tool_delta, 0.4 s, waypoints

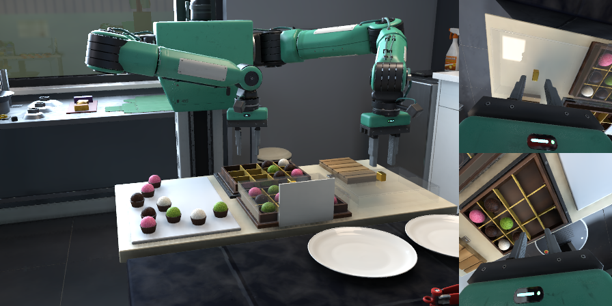R 46 363 1284, 1 100 0, -100 1 10, 39. L 377 351 1124, 0 100 0, -97 -1 -25, 40. Base. Camera 1205, -1 28 96, 100 2 0

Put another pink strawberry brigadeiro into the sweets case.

R557633505500500500500 B500500500
